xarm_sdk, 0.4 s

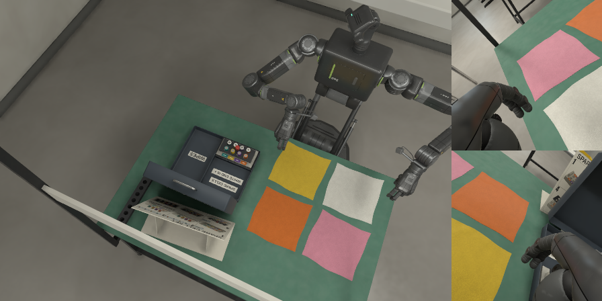R 440 -112 982, 0 7 -100, 100 0 0, 60, tips 15 9 124, 23 84 126, 6 84 126, -10 40 66, -22 39 59. L 421 420 989, 0 -7 -100, -100 0 0, 60, tips 15 -9 124, 24 -84 125, 7 -84 125, -10 -40 66, -21 -39 60. Base. Camera 1299 65 2564, -38 -23 -90, -50 87 -1
right.set_servo_cartesian([440.1, -112.4, 982.5, -179.8, -3.8, 89.8])
right.set_gripper_position(528)
right.move_thumb(14.8, 9.3, 124.4)
right.move_index(23.5, 83.7, 125.8)
right.move_middle(6.0, 84.2, 125.7)
right.move_ring(-9.8, 40.3, 65.9)
right.move_little(-21.6, 39.3, 59.3)
left.set_servo_cartesian([421.0, 419.9, 988.6, -179.9, -4.2, -90.2])
left.set_gripper_position(531)
left.move_thumb(15.3, -9.1, 124.3)
left.move_index(24.0, -84.1, 125.3)
left.move_middle(6.6, -83.9, 125.1)
left.move_ring(-9.7, -39.8, 65.8)
left.move_little(-21.4, -38.8, 59.5)
base.move(0.0, 0.0, 0.0)

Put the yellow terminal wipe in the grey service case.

right.set_servo_cartesian([441.0, -110.9, 975.8, -179.8, -3.7, 89.8])
right.set_gripper_position(531)
right.move_thumb(14.8, 10.0, 124.3)
right.move_index(23.5, 83.5, 125.8)
right.move_middle(6.3, 84.0, 125.7)
right.move_ring(-9.8, 40.2, 66.0)
right.move_little(-21.5, 39.1, 59.3)
left.set_servo_cartesian([422.6, 405.7, 981.1, -179.9, -4.2, -90.2])
left.set_gripper_position(533)
left.move_thumb(15.3, -9.0, 124.3)
left.move_index(24.0, -83.5, 125.2)
left.move_ring(-9.8, -40.3, 65.9)
left.move_little(-21.0, -39.3, 59.2)
base.move(0.0, 0.2, 0.0)
